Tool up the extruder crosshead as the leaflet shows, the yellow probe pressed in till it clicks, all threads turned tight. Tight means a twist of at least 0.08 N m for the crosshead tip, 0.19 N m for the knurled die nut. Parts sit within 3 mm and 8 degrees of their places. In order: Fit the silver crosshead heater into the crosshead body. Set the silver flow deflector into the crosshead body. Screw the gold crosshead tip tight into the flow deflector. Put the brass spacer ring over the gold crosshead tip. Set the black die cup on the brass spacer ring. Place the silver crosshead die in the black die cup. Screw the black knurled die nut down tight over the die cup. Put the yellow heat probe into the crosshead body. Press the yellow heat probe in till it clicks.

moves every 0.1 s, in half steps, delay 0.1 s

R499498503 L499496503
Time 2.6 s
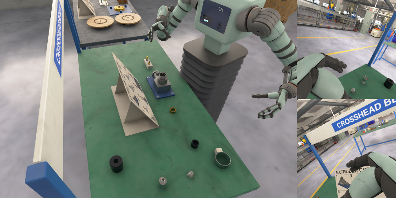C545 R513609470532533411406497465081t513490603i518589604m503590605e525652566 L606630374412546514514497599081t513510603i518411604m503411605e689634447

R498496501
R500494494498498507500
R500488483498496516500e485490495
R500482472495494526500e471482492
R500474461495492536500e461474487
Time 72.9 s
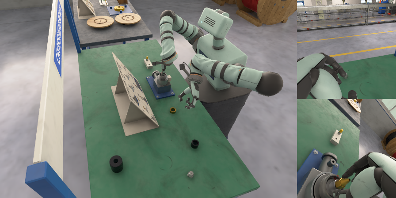C545 R521670480500600499488501599013t513521605i513557605m505536562e528605526 L537649390440574471457500590020t514483590i514438591m505463562e612609382

R501496504501384502500
R501496502498384501500
R501498502500384500500
R501498504500384500500
R501496504499386498500
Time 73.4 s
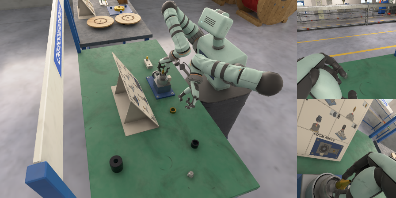C545 R521670480500600500405500532013t513521605i513557605m505536562e529598540 L537649391439574472457500590020t514483590i514438591m505463562e612609382

R501496502497386499500
R501498502497390499500t500503500i500498500
R501498504498414501500t500505500i500496500
R499496503498442501500t500505500i500496500
R500496500499472498500t500505500i500495500
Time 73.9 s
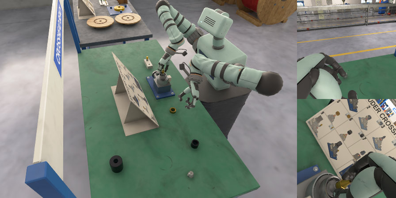C545 R521670480500600500423499436010t513523605i513555605m505536562e521606565 L537649391440574472457500590020t514483590i514438591m505463562e612609382

R501498502499492498500t500505500i500495500
Rt499503500i500495500
R501498502500506500500t500504499i500496499
R501498502500526500500t501512495i502488495m500500498
R503498501500552500500t502521491i503480491m500500497
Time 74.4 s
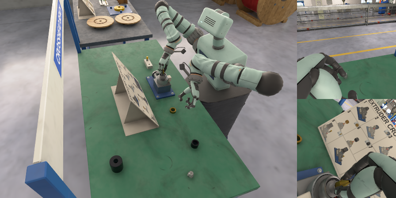C545 R521670480500600499431500427004t513527605i513551606m505536563e520608568 L537649391440574471457500590020t514483590i514438591m505463562e612609382

R503498501501582497500t503523490i504479490
R503498501502606499500t503522491m500500497
R502496499501616502500t508521492i495482491m500500497
R500496500501618502500t510521492
R501498504500616500500t511522491m500500497
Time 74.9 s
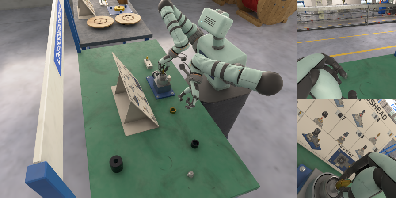C545 R521670480501600500400501499001t508529604i515549605m505537558e526600548 L537649390440574471457500590020t514483590i514438591m505463562e612609382

R502496506500616500500
R502496506500616500500
R503498501500616500500t504523490i504481491m500500498
R503498501502616499500
R503496501500616500500
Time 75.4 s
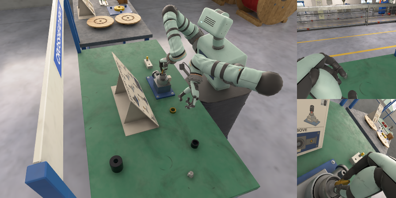C545 R521670480500600499456501590002t515528604i513550605m505537555e530602528 L537649391440574471457500590020t514483590i514438591m505463562e612609382

R501498502500616500500t502521491i504480491m500501498
R501498504500616500500
R501498504500614500500
R501498504500616500500
R501498504500616500500
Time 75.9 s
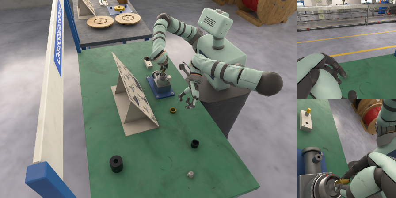C545 R521670480500600500561500579002t515529604i513551605m505538553e520614530 L537649391440574472457500590020t514483590i514438591m505463562e612609382

R501498504500616500500t500521491i504479490
R501498504500618500500
R503498503499618498500
R503498503499618498500
R503496501500614500500
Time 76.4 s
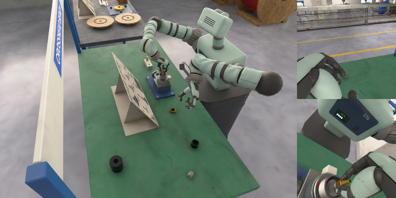C545 R521671480500600500598500480002t511529604i514550605m505538552e509627553 L537649391439574472457500590020t514483590i514438591m505463562e612609382

R502496499500594500500t509521491
R501496497497566499500
R499496498497536499500t514521492i502481492
hold
R499496498t515522491i502482492
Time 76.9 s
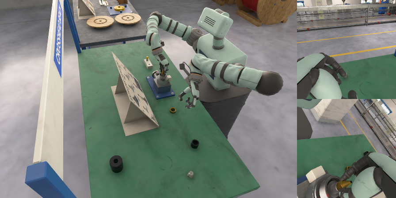C545 R522671480501600499559499419002t506529603i515548604m505538552e511626570 L537649391440574471457500590020t514483590i514438591m505463562e612609382

hold
Rt513518494i502487494 L501500504
Rt504506499i500495499 L504512516
R499494498t499499500i499500500 L506528532
R497482499t500499500i499501500 L510544554501498497500
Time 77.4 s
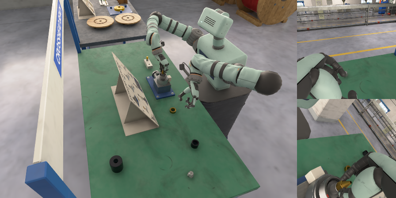C545 R522670480501600499558499419003t505527604i515549605m505538552e511626570 L537651393439574471457500590020t514483590i514438591m505463562e611609383

R497470503501500502500t500499500i499502500 L513554572502496495500
R496468517t501498499i500502499 L516558582502494495500
R494474534501496502500t502497500m500500502 L518558585504494494500
R490478557501480502500t504493500i499509500m500499506 L518558587505492492500e397492557
R484480577500462500500t505494501i499508500m500499507 L515560584505490492500e395502562
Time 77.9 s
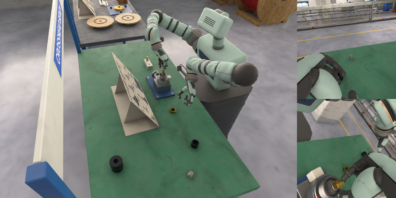C545 R520664485500600500561500420009t506524603i514553605m505538553e513624573 L541667413444577470453500588020t514483590i514438591m505463562e591605390

R485484579500448500500t505496501i499505501m500499506 L511566579505492492500
R488490569502438499500m500500504 L508574572505494492500
R490492557502434499500t502499500 L503580559504494494500
R491494550503434501500m500500502 L498580546505496496500
R495496547503434501500t501500500 L496564527
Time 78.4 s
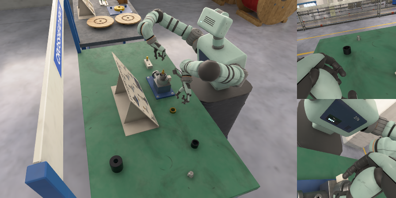C545 R516661504500600499592499462016t512519604i513560606m505536561e514625579 L543688432451581468447501585020t514483590i514438591m505463562e563613407

R495498547503432501500 L496542512
R494498545500432500500 L500520504
R496498545502434499500
R494498545505434502500
R494500545506434504500
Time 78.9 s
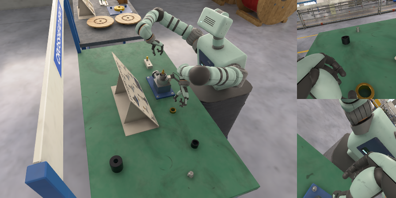C545 R513661517500600499597500523016t512519604i513560606m505536562e515621577 L542696435452582469447501585020t514483590i514438591m505463562e555622411

R495500547510434505500
R493502550514434508500
R492502552517436515500e537436490
R492504557521440522500e542438497
R492506567525450531500
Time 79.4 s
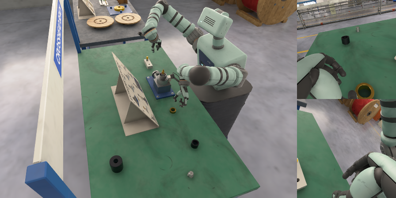C545 R510663531490599508567501575016t512519604i513560606m505536562e521609576 L541696435452582469447500585020t514483590i514438591m505463562e555622410

R488512580528460541500
R482520593531476548500
R479526600532492554500
R475532597527498548500
R474534587521500537500
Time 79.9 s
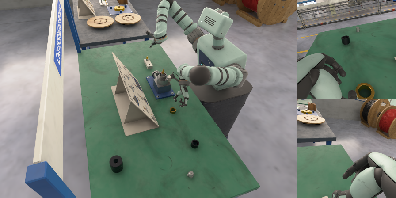C545 R504668556449582526547501589016t513519604i513560606m505536562e530603585 L542696435452582469447500585020t514483590i514438591m505463562e555622410

R475528563513500523500
R483520539506500510500
R492508518
hold
R504496499501500502500
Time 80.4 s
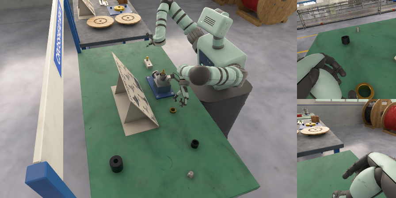C545 R498674568438572532546500589016t512519604i513560606m505536562e531607592 L541696435452582469447500585020t514483590i514438591m505463562e555622410

hold
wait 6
Lt500500501i500499502
Lt500504507i498493509
Lt500514513i498483513
Lt501522512i499479510
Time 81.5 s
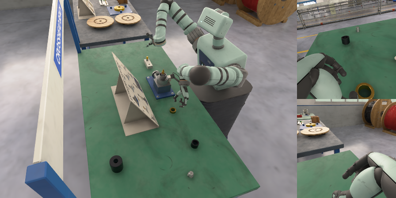C545 R499674568438571532546500589016t512519604i513560606m505536562e531607591 L542696435452582469447500585024t514486595i513433598m505463562e555622410

Lt501523506i501484504
Lt498514500i501490499
Lt498506499
hold
Li500499500
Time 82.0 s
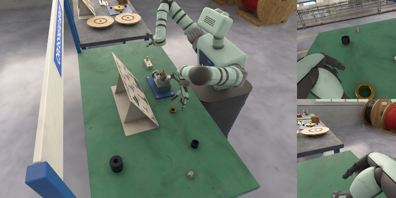C545 R499674568438571532546500589016t512519604i513560606m505536562e531607591 L542696435452582469447500585060t513510603i513411604m505463562e555622410

hold
hold
Lt500495501i500511502
Lt500490501i500512502
Lt500488501i500511501
Lt500488500i500509500
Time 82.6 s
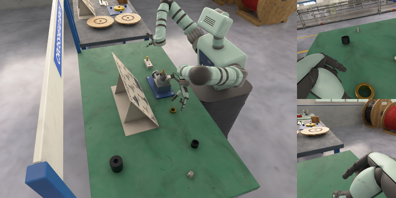C545 R499674568438571532546500589016t512519604i513560606m505536562e531607591 L542696435452582469447500585051t513505604i513420606m505463562e555622410

Lt500496500i500503500
Lt500496500i500503500
Lt500497500
Lt500492500i500506500m500500498
Lt500498500i500501500m500499500
Lt500497500i500503500m500500499
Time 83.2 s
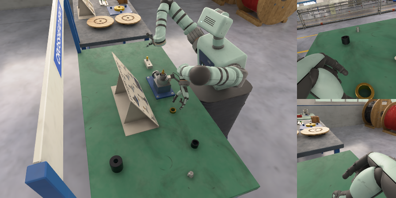C545 R499674568438571532546500589016t512519604i513560606m505536562e531607591 L542696435452582469447500585034t513493605i513429606m505463562e555622410

Lt500502500i500499500m500500501
hold
L499502498
L494512496
R501496497 L486522492t500495500i500503500
L483530489t500495500
L485528489i500504500
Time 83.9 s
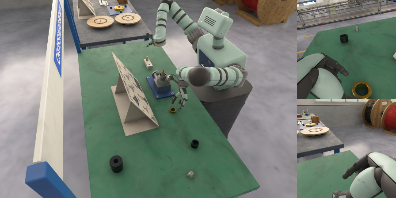C545 R499674568438571532546500589016t512519604i513560606m505536562e531607591 L540699434452582469447501585032t513492605i513430606m505463562e554624410

L488520492t500496500i500505500
R504496500 L493510494t500496500i500505500
Lt500496500i500506500
L502498499t500496500i500507500
Lt499500500i500502500
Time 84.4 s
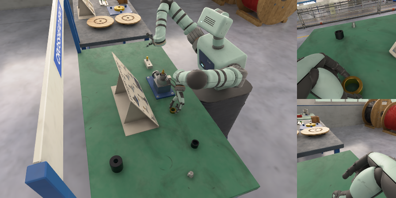C545 R499674568438571532546500589016t512519604i513560606m505536562e531607591 L536705432452582469447501585023t513485605i513437606m505463562e553628410

Lt500495499i501506499
Lt500490498i501510497m500500497
Lt501487498i502513497
L502494499t501487498i501512497
L503488501t501486497i501513497m500500497
L503480501
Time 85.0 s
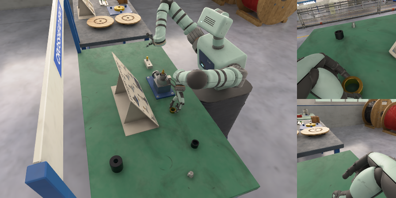C545 R499674568438571532546500589016t512519604i513560606m505536562e531607591 L536704432452582469447500585020t513484605i513440605m505463559e553628410

L501472504m500500497
L500458511500502500500
L497440520500508500500t501487497m500500498e515460505
L492420535500520500500e520446514
L485404551500536500500t501487498m500500498
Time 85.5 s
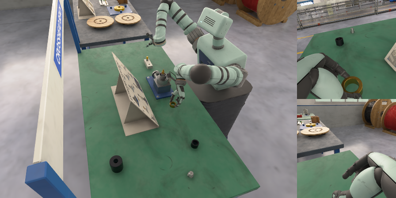C545 R499674568438571532546500589016t512519604i513560606m505536562e531607591 L535693436451582472451500587020t513484604i512440605m505463556e556620411

L480398565501550502500
L479404579501558502500
L475414585500560500500m500499498
L472426588500558500500
L472440588500548500500
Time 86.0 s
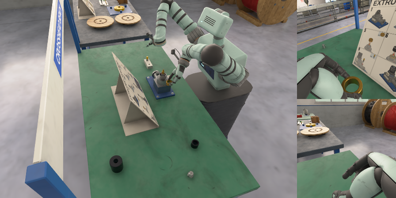C545 R499674568438571532546500589016t512519604i513560606m505536562e531607591 L529668457443582499499500600021t513484605i512440605m505463553e565602418

L475456585501534502500
L477476575501520502500
L481494563501510502500
L488512541
L498528516e471526513
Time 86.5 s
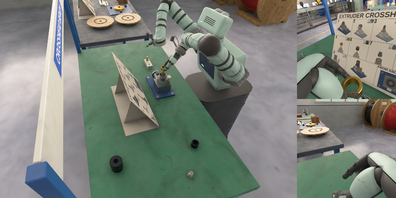C545 R499674568438571532546500589016t512519604i513560606m505536562e531607591 L522661478444582512522501598021t513484605i512440605m505462552e564597430

L503536501e473530502
L503534497e479524502
L501522497e486516503
L504508499
hold
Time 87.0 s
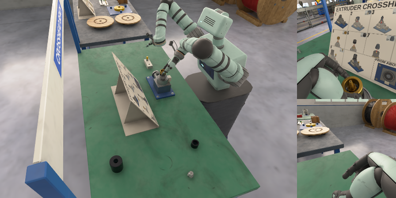C545 R499674568438571532546500589016t513519604i513560606m505536562e531607591 L522669479444582512522500598021t513484605i512440605m505462552e559603433

hold
hold
L501502497
L502508499
L502510499
L502510499
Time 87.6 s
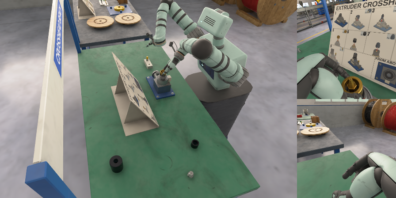C545 R499674568438571532546500589016t512519604i513560606m505536562e531607591 L522671479444582512522500598021t513484605i512440605m505462552e558603433

L504510499
L504510499
hold
L502500499
hold
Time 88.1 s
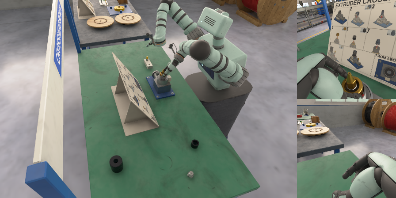C545 R499674568438571532546500589016t512519604i513560606m505536562e531607591 L522674479444582512522500598021t513484605i512440605m505462552e557605434

hold
R510510481 Lt500493499i501507499
R517524461 L504496499t500499500i499500500
R521536443 L507484495t500501500i500499500
R524544435 L510472494t500502500i500499500
